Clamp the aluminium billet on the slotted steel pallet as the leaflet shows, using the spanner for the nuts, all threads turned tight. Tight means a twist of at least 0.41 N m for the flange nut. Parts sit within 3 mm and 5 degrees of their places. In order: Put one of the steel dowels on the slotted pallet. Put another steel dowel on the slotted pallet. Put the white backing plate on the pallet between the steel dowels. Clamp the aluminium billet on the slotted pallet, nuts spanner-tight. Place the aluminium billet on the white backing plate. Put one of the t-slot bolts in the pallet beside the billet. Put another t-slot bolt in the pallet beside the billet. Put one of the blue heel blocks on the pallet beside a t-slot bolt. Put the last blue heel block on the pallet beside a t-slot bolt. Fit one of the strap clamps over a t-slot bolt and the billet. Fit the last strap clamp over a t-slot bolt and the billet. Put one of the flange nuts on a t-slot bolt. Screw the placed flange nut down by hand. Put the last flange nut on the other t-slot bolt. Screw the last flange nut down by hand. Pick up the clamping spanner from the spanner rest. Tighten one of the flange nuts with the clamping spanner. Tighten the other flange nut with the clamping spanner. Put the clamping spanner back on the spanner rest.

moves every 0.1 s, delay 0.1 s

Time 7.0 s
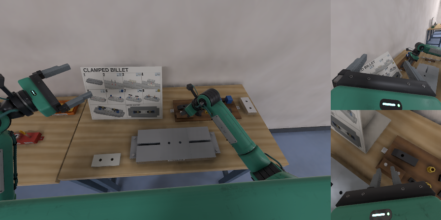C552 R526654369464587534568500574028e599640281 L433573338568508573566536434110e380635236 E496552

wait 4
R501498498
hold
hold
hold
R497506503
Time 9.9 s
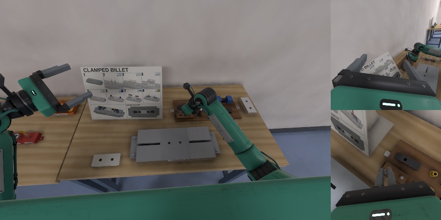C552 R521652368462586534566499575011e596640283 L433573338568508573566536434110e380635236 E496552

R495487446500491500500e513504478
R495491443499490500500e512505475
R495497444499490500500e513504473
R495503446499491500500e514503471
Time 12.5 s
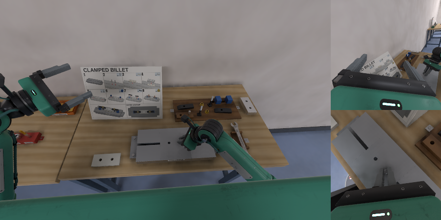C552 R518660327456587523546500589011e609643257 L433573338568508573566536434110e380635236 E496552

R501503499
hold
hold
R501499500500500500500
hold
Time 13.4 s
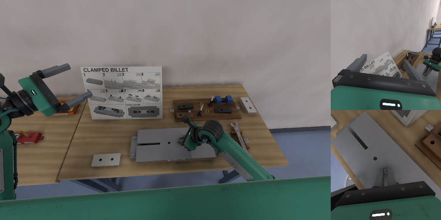C552 R518660328455586524546500589011e610643257 L433573338568508573566536434110e380635236 E496552

hold
hold
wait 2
R506490496
R511481494
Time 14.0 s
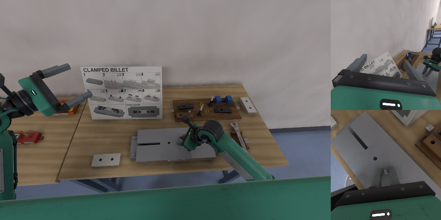C552 R518660327455586523546500589023e610642257 L433573338568508573566536434110e380635236 E496552

R513476493
R514474497
R516476512499501500500
R518479529500502500505e501494523
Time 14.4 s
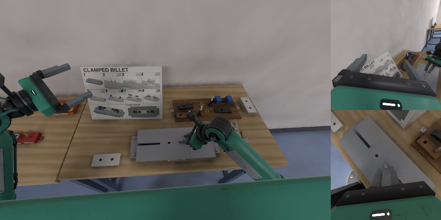C552 R523651326455586524546500589023e614640258 L433573338568508573566536434110e380635236 E496552

R520486546500503500500
R522493556500504500500
R523500560500504500500
R522506558500504500500e493493527
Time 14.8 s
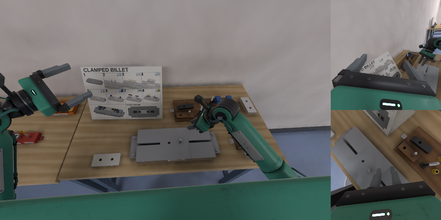C552 R532645344456586525550500587028e615636270 L433573338568508573566536434110e380635236 E496552

R518512550501503500500e491496521
R513515540501503500500e492498516
R506515524e493500509
R500512510e494502503
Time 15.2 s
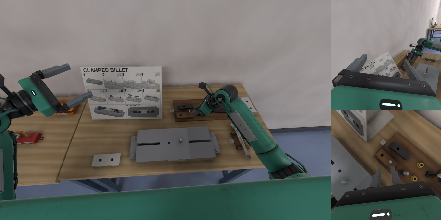C552 R539650367457587527554501584028e612634280 L433573338568508573566536434110e380635236 E496552

R498506502
hold
R500500499
hold
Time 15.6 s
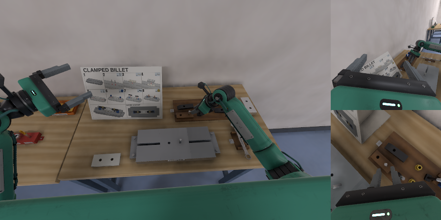C552 R539653370458586527555500584028e610635281 L433573338568508573566536434110e380635236 E496552

hold
hold
R496506502501500500500
R492514505501500499500
R491518506
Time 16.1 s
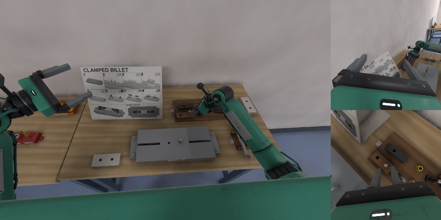C552 R537656371458587528554499584028e608635281 L433573338568508573566536434110e380635236 E496552

R492517506501500500500
R493513504
R496508501
R499503500
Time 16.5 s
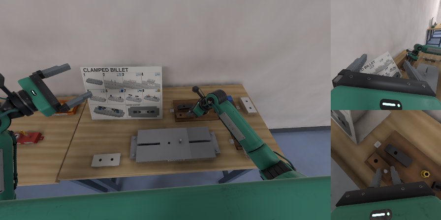C552 R534662373458586528554499584028e606637281 L433573338568508573566536434110e380635236 E496552

hold
hold
R501499500500500500472
hold
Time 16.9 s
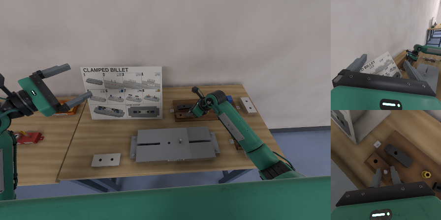C552 R534663374458586528554499584028e605637281 L433573338568508573566536434110e380635236 E496552

R500499499
hold
hold
hold
R500488499
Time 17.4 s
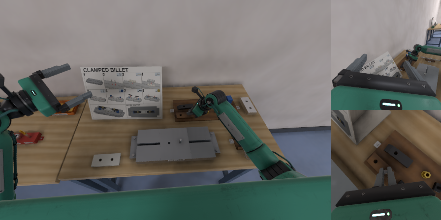C552 R534663374458586528554499584011e605637281 L433573338568508573566536434110e380635236 E496552

R499477497
R495473490500498500500e500498505
R489475480500496500500
R479478466500495500500
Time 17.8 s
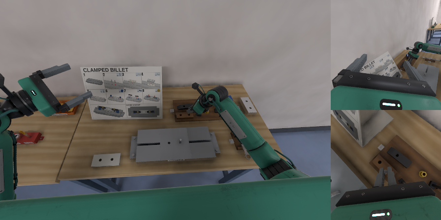C552 R532654371458586528553499585011e606636283 L433573338568508573566536434110e380635236 E496552

R471482454499493500500
R466487448499491500500e493508490
R465492446499491500500e490510488
R465498446499492500500e489511486
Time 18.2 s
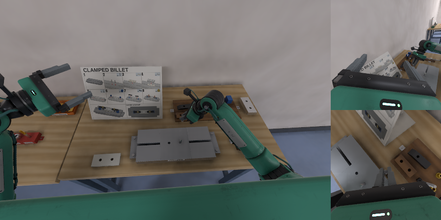C552 R520647351455587523543498590011e605638280 L433573338568508573566536434110e380635236 E496552

R467503447500492500500e489511485
R472509454500492500500e491510484
R478512464499494501500
R487513479499497501500
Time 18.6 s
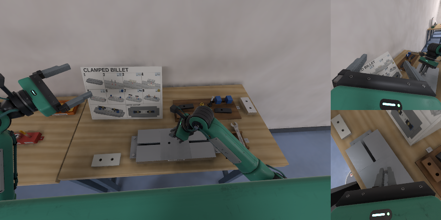C552 R506649330453587517533499595011e601643273 L433573338568508573566536434110e380635236 E496552

R496512492
R500506498500499500500
hold
R501500499
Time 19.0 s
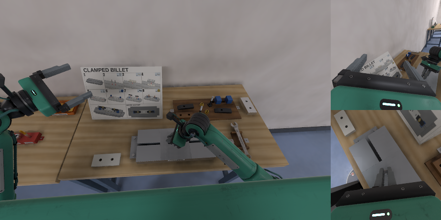C552 R504654326453587516531499595011e600644269 L433573338568508573566536434110e380635236 E496552

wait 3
R501500499
R502502499
R502504499
R501505499500500501500
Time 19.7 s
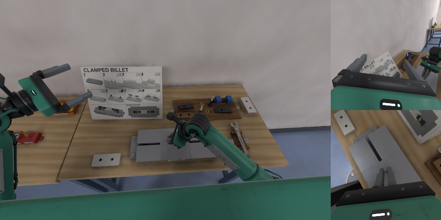C552 R504654326453587516531499595011e601644269 L433573338568508573566536434110e380635236 E496552

R500505499
R501505500
R501505499
R501505499
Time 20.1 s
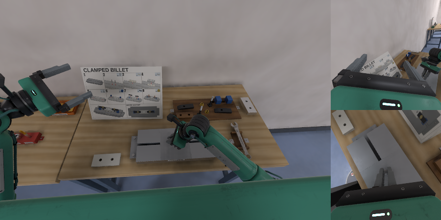C552 R504657326452586516530500595011e601644267 L433573338568508573566536434110e380635236 E496552

R501505499
R501505499
R501505499
R501505499
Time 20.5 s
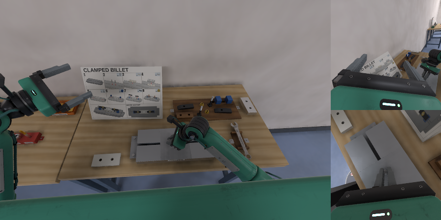C552 R504659326452586516531500595011e602644266 L433573338568508573566536434110e380635236 E496552

hold
hold
R501499499500500500500
hold
hold
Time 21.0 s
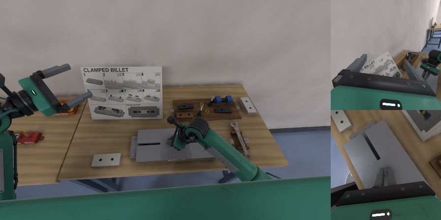C552 R504660326452586516531500595011e602644266 L433573338568508573566536434110e380635236 E496552

hold
hold
R501499499500500500512
hold
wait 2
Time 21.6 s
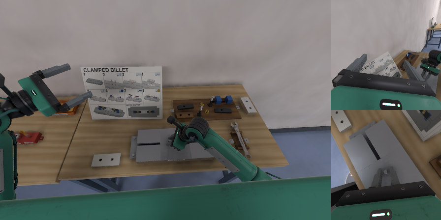C552 R504660326452586516531500595023e602644266 L433573338568508573566536434110e380635236 E496552

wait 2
R505492498 L492509495495495500500
R510483496 L482520491489490500500
R513477494 L472532486484484500500
R510475493500500499500 L464541485479479500500
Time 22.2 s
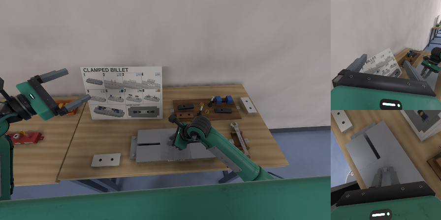C552 R506657325452586516531500595023e604643266 L429577336562514577571530437110e380635230 E496552

R495478492500498499500 L459548485476477499500
R476483491500496500500 L457553485475476499500e506499469
R458489490499494500500 L458556483474475500500e507499474
R446494488499492500540 L460556480473475500500e505498479
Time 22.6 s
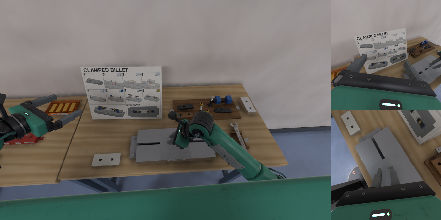C552 R504648323452586515528499596023e601643272 L411598330535541584590511457110e381634214 E496552

R441499487500492500540e449508517 L463557477473475500500
R441503487500492500540e450506514 L467557476474475500500
R442506486500492501526e453503512 L473551478477477500500
R443509487500492501500e456501509 L478542481480481500500
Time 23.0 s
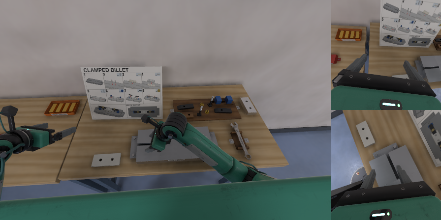C552 R479647317451587508516500599071e580646279 L395623320507573569600499491110e385634205 E496552

R445513488500492501500e457500506 L485530486485487501500
R445516488500492501500e458498504 L492518491491492501500
R447520487500492500500e460497503 L497508495496496500500
R450522488500493501500e463496502 L500501498
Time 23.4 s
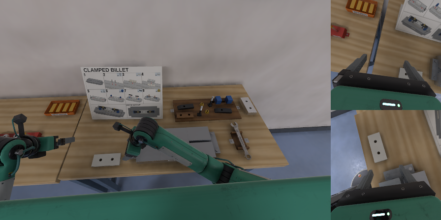C552 R454653311450587501504500600078e560646282 L388638313493586551599500513110e385634205 E496552

R458521490500494501500e472494505
R467518493500495501500e482490513
R480515496e490492511
R491511499
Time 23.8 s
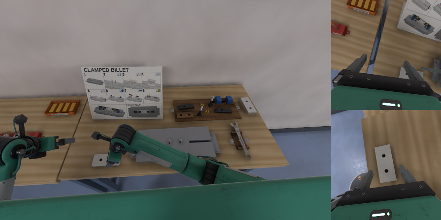C552 R434662307450587496494500600078e548643285 L388638313493587549599500514110e385634205 E496552

R498506499
hold
R501500500501500500500
R501499500
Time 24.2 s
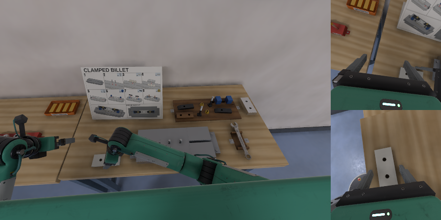C552 R431665306450586496493501600078e546643286 L388638313493587550599500514110e385634205 E496552

hold
hold
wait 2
L502498498
hold
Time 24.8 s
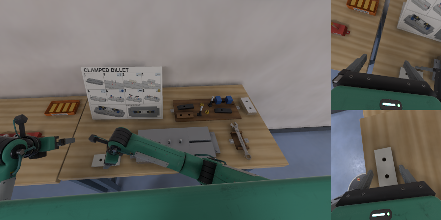C552 R431665307450586497493500600078e546643286 L388638313493587550599500514110e385634205 E496552

hold
hold
R496505498500499501500
R492510497
R493510498
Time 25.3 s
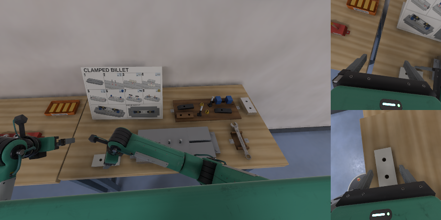C552 R430667306450586496493500600078e546643286 L388638313493587550599500514110e385634205 E496552

R496507499
R498503498
L502498499
R501499499499499501460
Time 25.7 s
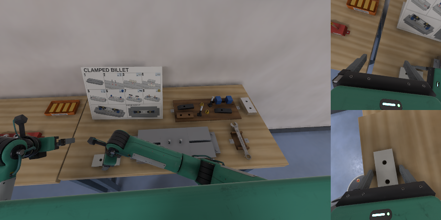C552 R428670306449586496492500600078e544643285 L388638313493587550599500514110e385634205 E496552

R501499499499499500460
R501500500500500500460
R500500499500500500460
R501500499500500500490
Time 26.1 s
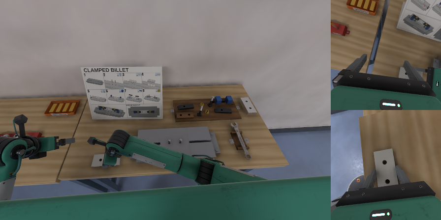C552 R428670306449586495492500600057e544643285 L388638313493587550599500514110e385634205 E496552

R501500499500500500490
R501500499500500500490
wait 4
R502489499
R506479500
R522475505e513500506
